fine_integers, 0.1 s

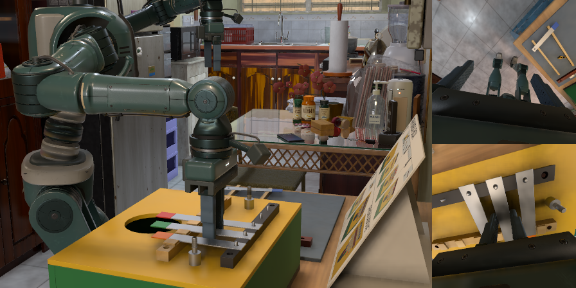R 217 -677 163, 0 0 -100, -55 -84 0, 23. L 395 133 349, 0 0 -100, 0 -100 0, 110. Base. Camera 36 -1523 498, 21 95 -22, 98 -22 -1
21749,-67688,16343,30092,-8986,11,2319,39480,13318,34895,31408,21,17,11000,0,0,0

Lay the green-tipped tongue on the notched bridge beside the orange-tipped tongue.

21748,-67689,16143,30097,-8989,-11,3819,39493,13290,34894,31412,21,11,11000,0,0,3
